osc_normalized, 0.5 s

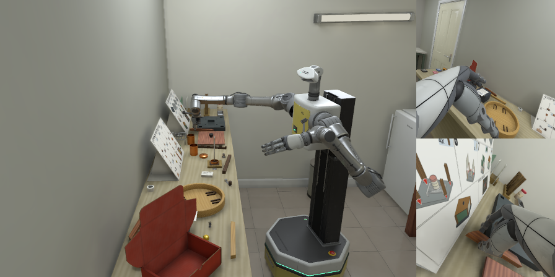R 665 -665 31, 0 0 -100, -24 -97 0, 5, tips 16 34 134, 29 64 135, 7 47 74, -11 44 65. L 479 433 309, 70 -51 -50, -69 -67 -28, 104, tips 9 10 133, 25 -112 135, 6 -113 135, -11 -113 131. Base. Camera 1037 1835 948, -17 -91 -37, -98 19 -2

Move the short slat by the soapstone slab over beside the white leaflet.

[-0.003, 0.001, 0.069, 0.000, 0.000, 0.000, 1.00, 0.017, 0.005, -0.004, -0.001, 0.012, 0.013, 0.000, 0.001, -0.035, 0.000, 0.013, -0.025, -0.001, -0.002, 0.001, 0.000, 0.000, 0.000, -1.00, 0.000, 0.000, 0.000, 0.000, 0.000, 0.000, 0.000, 0.000, 0.000, 0.000, 0.000, 0.000, 0.000, 0.000, 0.000]
